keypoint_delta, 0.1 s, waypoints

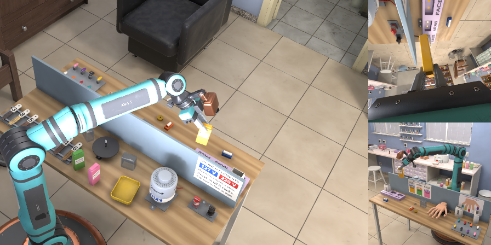R 243 1274 1106, 65 73 -20, 30 0 95, 22. Base. Camera 1583, 10 75 66, 99 -13 0

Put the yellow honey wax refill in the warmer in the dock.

R624555478489495474499495459 B500501500
